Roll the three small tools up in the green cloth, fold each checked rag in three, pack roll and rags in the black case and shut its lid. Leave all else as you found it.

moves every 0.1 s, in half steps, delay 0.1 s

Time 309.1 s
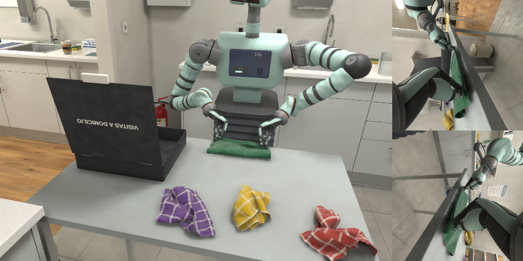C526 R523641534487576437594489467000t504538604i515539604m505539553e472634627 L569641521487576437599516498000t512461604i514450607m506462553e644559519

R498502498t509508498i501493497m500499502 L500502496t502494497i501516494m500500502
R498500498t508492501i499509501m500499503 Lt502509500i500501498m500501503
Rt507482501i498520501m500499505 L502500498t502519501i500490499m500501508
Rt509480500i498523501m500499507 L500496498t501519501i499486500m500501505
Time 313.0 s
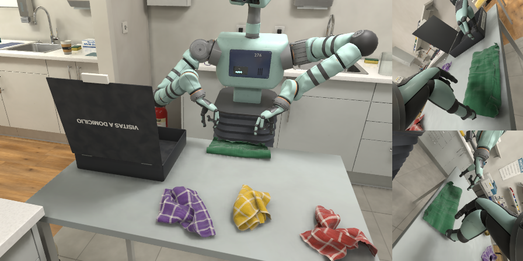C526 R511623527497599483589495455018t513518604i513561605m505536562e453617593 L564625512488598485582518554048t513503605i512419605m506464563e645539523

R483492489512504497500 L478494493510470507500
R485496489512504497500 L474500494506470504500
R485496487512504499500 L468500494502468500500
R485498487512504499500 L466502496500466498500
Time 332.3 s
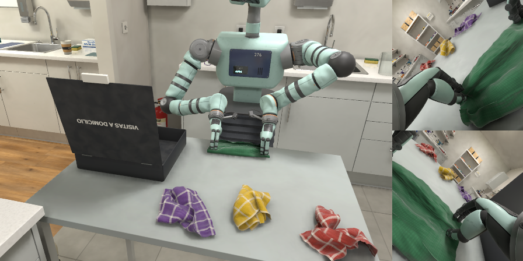C526 R518642515494595468481468407028t513519604i518560605m504560605e466626593 L565643507499600492520509598000t513470606i519459605m504460605e627557515

R498500494522500495500e509496477
R500500496524500495500
R500498496526500496500
R500500498522500495500
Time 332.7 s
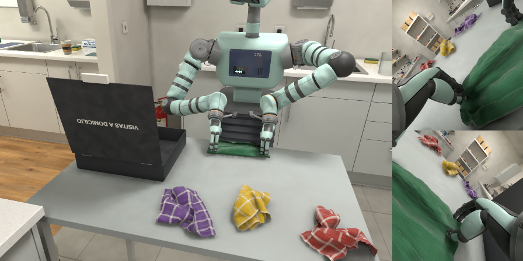C526 R518642514497599485480485403029t513518604i518560605m504560605e470626588 L565643507499600492520509598000t513470606i519459605m504460605e627557515

R500500500514500497500
R500498500506500498500
hold
hold
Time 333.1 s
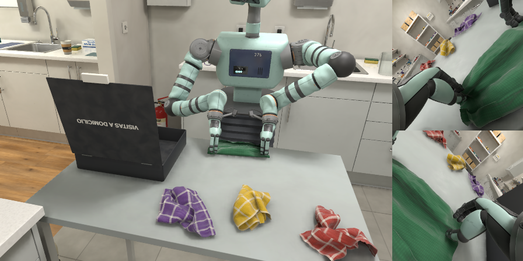C526 R518643514499600494480494402029t513518604i518560605m504560605e471626587 L565643507499600492520509598000t513470606i519459605m504460605e627557515

hold
hold
R498498500
hold
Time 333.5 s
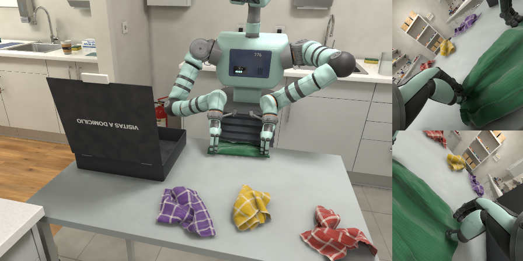C526 R517643514499600494480494402029t513518604i518560605m504560605e471626587 L565643507499600492520509598000t513470606i519459605m504460605e627557515

hold
R500498502
hold
Rt500503500i500498500m500498500
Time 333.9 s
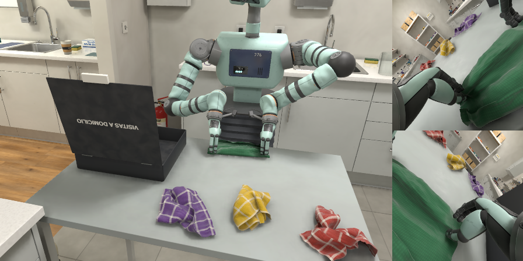C526 R517643514499600494480494402029t513518604i518560605m504560605e471626587 L565643507499600492520509598000t513470606i519459605m504460605e627557515

R500500504t500505500i500496500m500496500
Ri500496500m500496500
R502500506t500504500i500496500m500496500
R502500506t500504500i500496500m500496500
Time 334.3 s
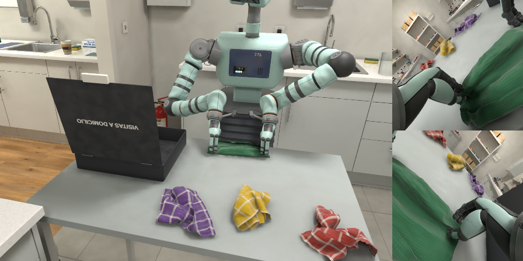C526 R517643515499600494480494402020t513523604i518556605m504556605e471626588 L565643507499600491520509598000t513470606i519459605m504460605e627557515

R502500506i500495500m500496500
R502500506t500503500i500495500m500496500
R502500506t500503500i500495500m500495500
R502500506t500504500i500494500m500495500
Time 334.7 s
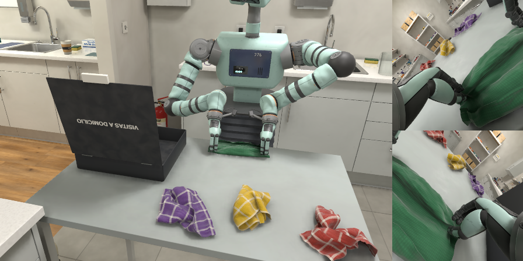C526 R517643515499600494480494402012t513527604i518551606m504551605e471627588 L565643507499600492520509598000t513470606i519459605m504460605e627557515

R502500506i500494500m500495500
R502500506t500504500i500493499m500495500
Rt500504500i499492499m500495500
Rt500505500i499493499m500495500
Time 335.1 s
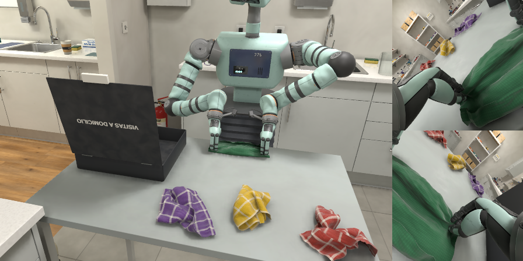C526 R518643516499600494480494402003t513530605i518545606m504545605e471627589 L565643507499600492520509598000t513470606i519459605m504460605e627557515

Rt500506500i500493498m500495500
Rt500507500m500495500
Rt500504499i500498499m500499499
Rt501511496i498493497m500496498
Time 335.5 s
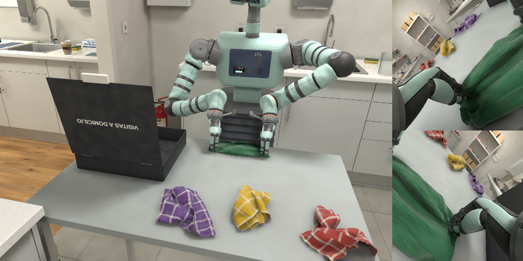C526 R518643516499600494480494402000t513531606i519542605m503542606e471627589 L565643507499600491520509598000t513470606i519459605m504460605e627557515

R500502502502500500500t501518493i498489495m500494497
R500500502504500500500t502521492i498486494m501493497 L500498500504500500500
R500498500506500498500 L500496500506500500500e502488500
R500494498508500498500 L500494500510500499500e496484502
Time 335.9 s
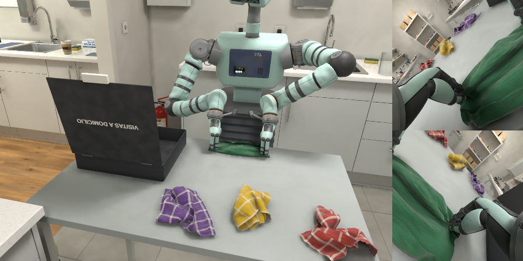C526 R518643516499600497480497402000t512532605i518541605m504541605e472627588 L565643506498600494520506598000t513470606i519459605m504460605e627555515

R498492498512500497500m500494497 L500492498514500497500
R498488500516500497500 L500488498516502495500
R498486498518500497500 L500486498520502495500
R500484498518500497500 L502486498522500495500
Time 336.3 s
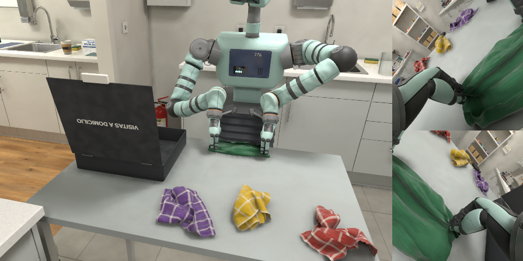C526 R517641516502600509480509402000t512532605i518541605m504541605e475627585 L565641506502600507521493598000t513470606i519459605m504460605e628551516

R500484498518500497500e516492473 L500486496522500495500
R498486496520500495500 L500486496522500495500
R496486494520500495500 L498486494520500495500
R498486494520500495500 L498486492520500495500
